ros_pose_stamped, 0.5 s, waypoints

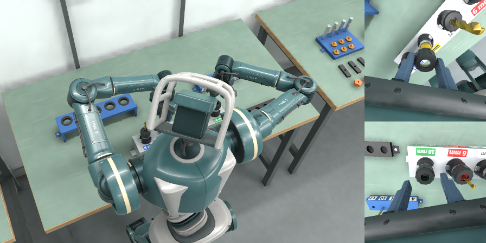R 346 -326 972, 0 0 -100, -26 96 0, 56. L 344 -80 1001, 1 0 -100, -86 -51 -1, 40. Base. Camera -484 335 2307, 49 -29 -82, -44 -89 6
right_pose: {position: {x: 0.3464, y: -0.3257, z: 0.9721}, orientation: {x: -0.133, y: 0.991, z: -0.001, w: 0.001}}
right_gripper: {position: 0.0556}
left_pose: {position: {x: 0.3443, y: -0.0797, z: 1.0008}, orientation: {x: -0.868, y: 0.496, z: -0.003, w: 0.004}}
left_gripper: {position: 0.0405}
base: {forward: 0.0000, left: 0.0000, turn_left: 0.000}

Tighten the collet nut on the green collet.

right_pose: {position: {x: 0.3470, y: -0.3252, z: 0.9610}, orientation: {x: -0.132, y: 0.991, z: -0.002, w: 0.002}}
left_pose: {position: {x: 0.3445, y: -0.0792, z: 0.9901}, orientation: {x: -0.868, y: 0.497, z: -0.003, w: 0.004}}
left_gripper: {position: 0.0313}
base: {forward: 0.0000, left: -0.0001, turn_left: 0.000}
